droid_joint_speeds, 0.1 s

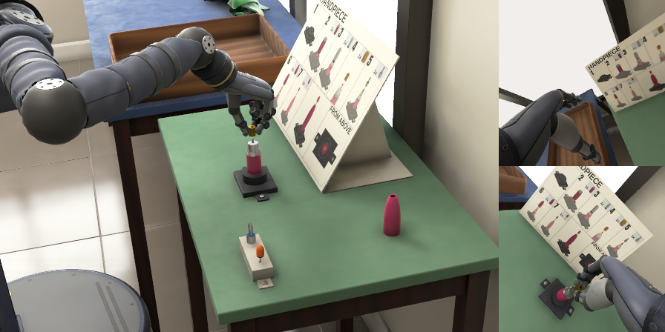R joints 60 93 -62 126 69 -55 35, 452 -379 129, 2 0 -100, 100 8 2, 7, tips 15 35 124, 24 56 126, 6 56 125, -10 42 59, -22 41 53. L joints 115 15 -82 97 79 -96 80, 508 -23 334, 0 0 -100, -100 0 0, 96, tips 15 12 123, 21 -106 124, 4 -106 125, -13 -107 122, -28 -104 102. Torso joints 605. Base. Camera -37 -1609 822, 31 80 -51, 92 -39 -6

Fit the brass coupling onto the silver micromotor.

[-0.06, 0.06, -0.07, 0.03, -0.10, 0.19, 0.07, 1.00, 0.001, 0.024, 0.000, -0.002, -0.010, -0.001, 0.000, 0.000, 0.000, 0.000, 0.000, 0.000, 0.000, 0.000, 0.000, 0.00, 0.00, 0.00, 0.00, 0.00, 0.00, 0.00, 0.00, 0.000, 0.000, 0.000, 0.000, 0.000, 0.000, 0.000, 0.000, 0.000, 0.000, 0.000, 0.000, 0.000, 0.000, 0.000, 0.000, 0.000, 0.000, 0.00]
